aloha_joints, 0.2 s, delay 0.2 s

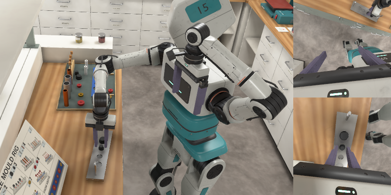R joints 76 25 -82 94 -103 93 9, 463 -82 49, 0 0 -100, -86 51 0, 33. L joints 161 47 -104 104 -32 114 -115, 252 215 455, 0 0 -100, 0 -100 0, 128. Torso joints 398. Base. Camera 870 970 1169, -41 -69 -60, -88 47 7
[2.809, 0.812, -1.816, 1.821, -0.556, 1.989, -2.010, 1.00, 1.327, 0.430, -1.424, 1.641, -1.792, 1.628, 0.154, 0.26, 0.398, 0.000, 0.000, 0.000]

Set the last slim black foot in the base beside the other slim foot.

[2.809, 0.811, -1.816, 1.820, -0.556, 1.989, -2.010, 1.00, 1.427, 0.550, -1.330, 1.747, -1.669, 1.751, 0.229, 0.26, 0.398, 0.000, 0.000, 0.000]
